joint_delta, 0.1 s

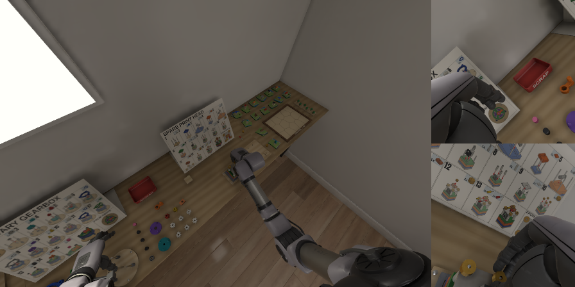R joints 3 5 94 2 -60 4, 502 -308 105, 0 -1 -100, 100 -6 0, 11, tips 15 33 124, 22 59 125, 5 59 125, -12 42 56, -28 39 51. L joints -19 19 133 11 -76 13, 369 320 220, 0 0 -100, -100 0 0, 96, tips 15 12 123, 26 -105 124, 5 -106 125, -16 -106 122, -40 -102 103. Torso joints 711. Base. Head -28 58. Camera 221 -32 910, 47 -25 -85, -47 -88 0

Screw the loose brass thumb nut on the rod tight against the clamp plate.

R521574501733454239501t500500500i500501500m500501500r500500500l500500500 L501499499500499499500 B500500500
